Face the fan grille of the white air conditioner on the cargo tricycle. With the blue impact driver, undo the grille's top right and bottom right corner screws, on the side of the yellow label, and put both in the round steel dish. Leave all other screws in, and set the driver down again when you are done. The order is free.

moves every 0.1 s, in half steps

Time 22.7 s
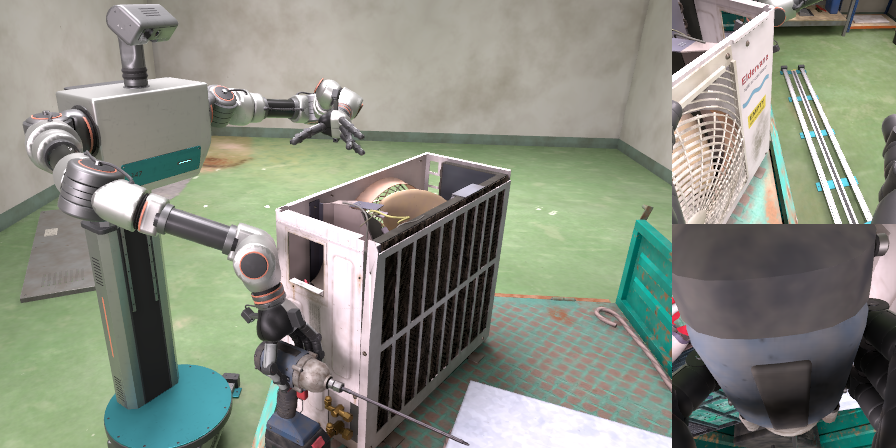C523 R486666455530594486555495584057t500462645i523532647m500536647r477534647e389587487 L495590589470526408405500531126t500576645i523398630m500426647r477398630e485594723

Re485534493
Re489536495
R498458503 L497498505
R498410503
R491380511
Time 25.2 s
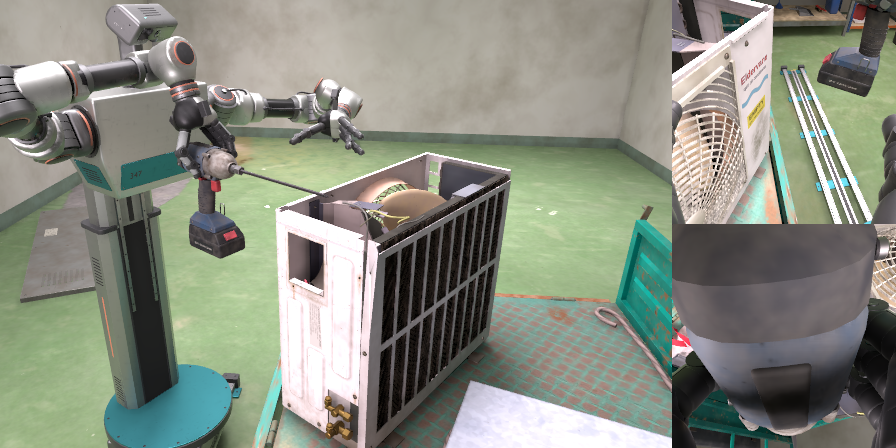C523 R435587532530594482564495577057t500462645i523532647m500536647r477534647e358545480 L494590590470526408405500531126t500576645i523398630m500426647r477398630e485594723

R488482613e558452544
R490490612e563454550
R493498612e566458556
R495502613e568460564
R493504612e569464570
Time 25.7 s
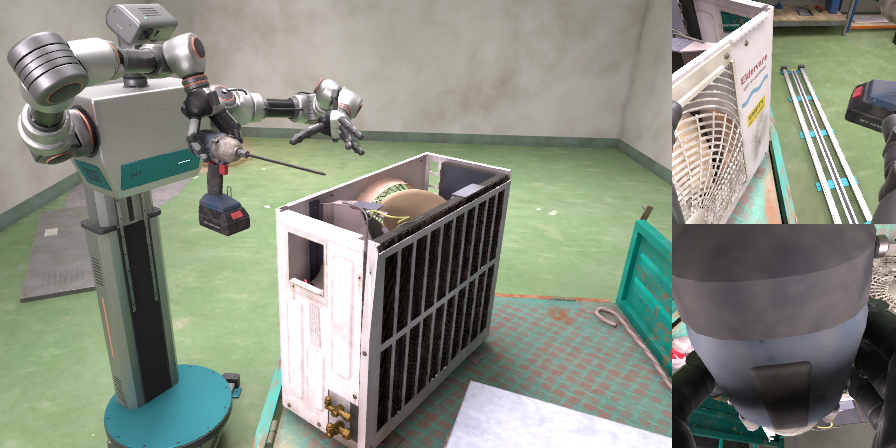C523 R434588562529594482564495577057t500462645i523532647m500536647r477534647e376534494 L494590590470526408405500531126t500576645i523398630m500426647r477398630e485594723

R490506610e564466574
R485510609e559468578
R474518604e554472579
R461524599e548476578
R461542580e544490568
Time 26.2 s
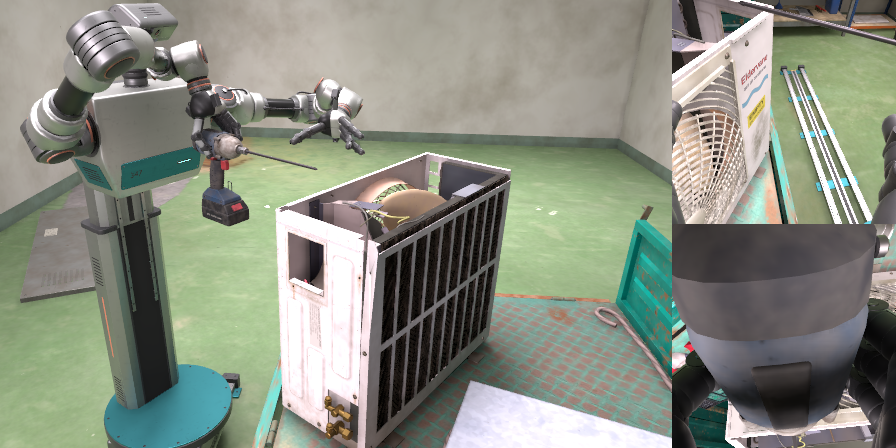C523 R428595590530594482564495577057t500462645i523532647m500536647r477534647e392526516 L494590590470526408405500531126t500576645i523398630m500426647r477398630e485594723

R472562556e542508553
R485566528e536520532
R498558506e527524513
R502536497e515518502
R499510497e504508498
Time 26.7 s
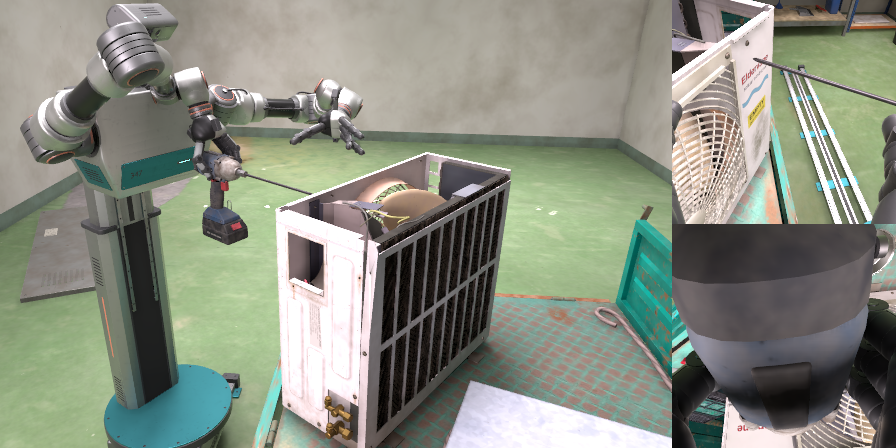C523 R426611595529594482564495577057t500462645i523532647m500536647r477534647e402530524 L495590590470526408405500531126t500576645i523398630m500426647r477398630e485594723

Re498500499
hold
Lm500501500
R506490502 L481512507496504502500t500494500m500506500
R515488502 L455532519492512505500t500488500m500512500
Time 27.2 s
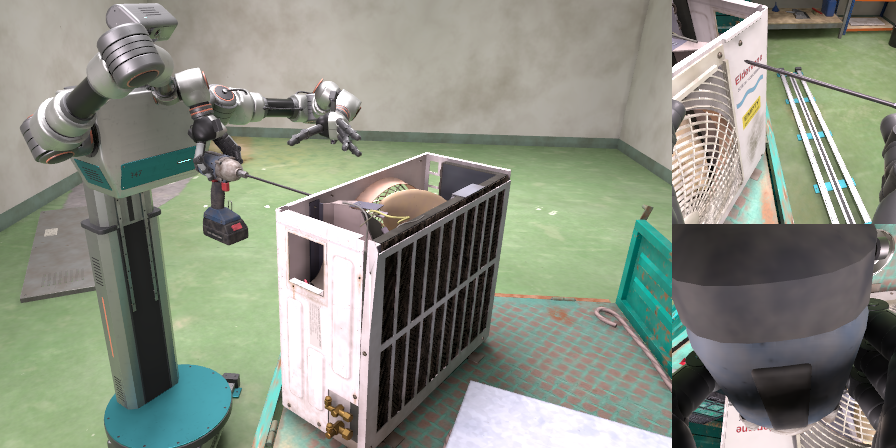C523 R427611595529594482564495577057t500462645i523532647m500536647r477534647e402531524 L491592591468524408406500533125t500573645i523398630m500430647r477398630e484594724

R521486504 L439542530489516507500t500488500m500512500
R523484505 L432544533487516506500t500490499m500511499
R521484501 L433544531489516507500t500492500m500511500
R516486494 L434544529489516507500t500494500m500504500
R510490492 L439542525489516507500t500494500m500505500
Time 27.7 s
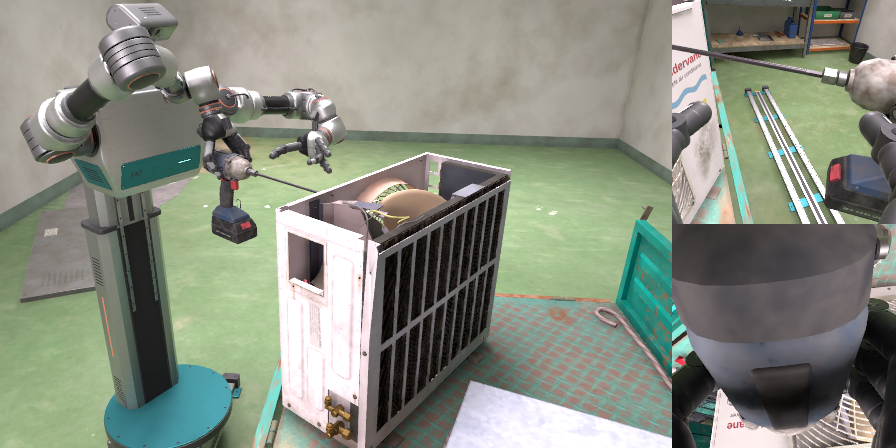C523 R433610595529594482564495577057t500462645i523532647m500536647r477534647e403532524 L473604599454511412411499546097t500559646i523398630m500445647r477398630e478592732

R503490495 L446536522490514505500t500494500m500504500
L450534523491512504500t500500501m500508500e487516509
R499488502 L446536525492514505500t500503499m500501500e482538510
L442538527491516506500t500498499m500501500e477552509
R501490498 L439540525489516507500t500496499m500499500e476554508
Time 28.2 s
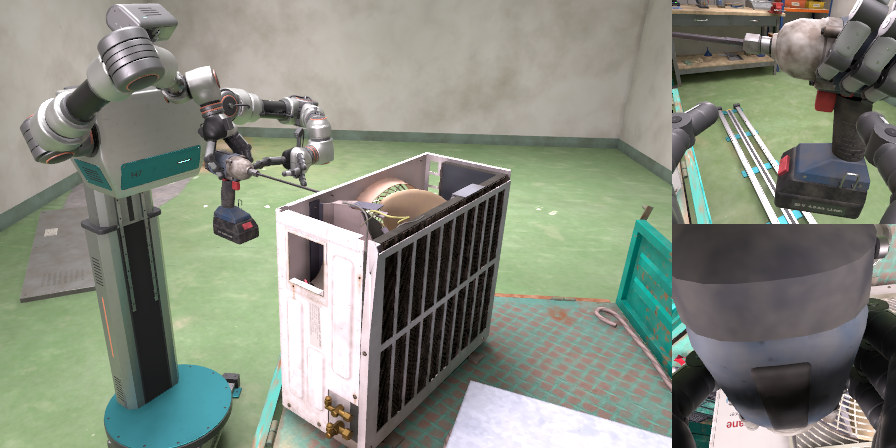C523 R434610594529594482564495577057t500462645i523532647m500536647r477534647e403532523 L458614606443500418418499557090t500557645i523398630m500449647r477398630e473599735

R502490497 L434542522487516506500m500506500e471562508
R502490497 L429536507490514505500t500485500i500502502m500523498r500502502e468580499
R501490498e497496501 L427526484493510503500t500498500i500500499m500499500r500500499e472588485
R502490497e496496500 L435512468496506502500
R503492495e495496497 L450500456
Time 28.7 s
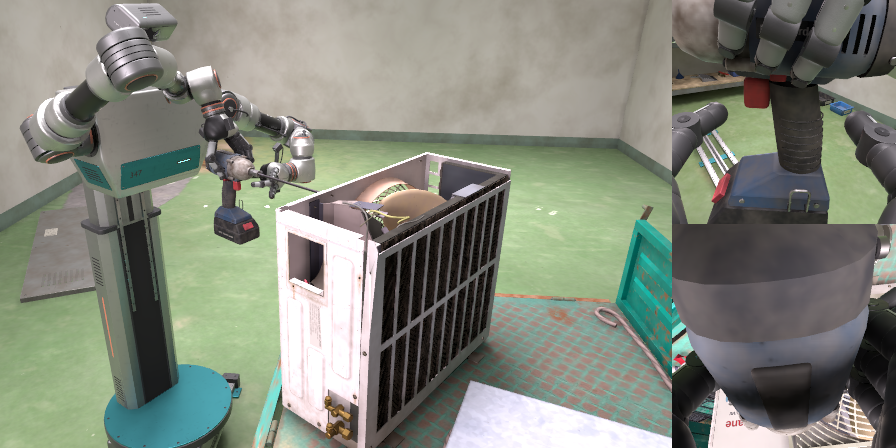C523 R435610594529594482564495577057t500462645i523532647m500536647r477534647e402533522 L439621603436491424423501564080t500551645i523401632m500453647r477401632e466620733

R506492494e497498498 L464496456i500496496r500496496e523522467
Re498496499 L472496466i500496496r500496496e540486471
L485498479i500496496r500496496e539470480
Le520480491
hold
